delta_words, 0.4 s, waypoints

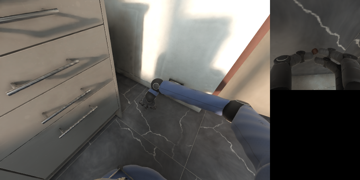R 111 828 616, 2 93 38, -88 -17 45, 6, tips 0 -15 159, 15 18 160, -15 8 159. Base. Head 10 45. Camera 866, 0 71 70, 100 0 0

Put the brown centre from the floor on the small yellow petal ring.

R right 4 down 1 near 18 tipnear 15 cw 4 tipleft 3 close 3t500502499i500497499m500500500 B500500500 E500500
